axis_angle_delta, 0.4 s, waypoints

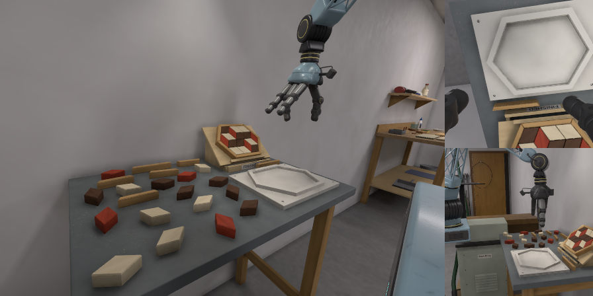R 510 -385 250, 0 -1 -100, 32 95 -1, 111, tips 0 -72 176, 30 125 157, 0 63 178, -30 125 157. Base. Camera 183 343 295, 68 -69 -24, -70 -71 7

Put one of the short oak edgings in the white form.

position: 3.8 10.6 -3.6; rotation: 0.04 -0.03 -1.00 15.6; gripper: 8.2; thumb: 0.0 1.3 -0.1; index: 0.0 0.0 0.0; middle: 0.0 -1.9 -0.3; ring: 0.0 0.0 0.0
base: 0.0 0.0 0.0
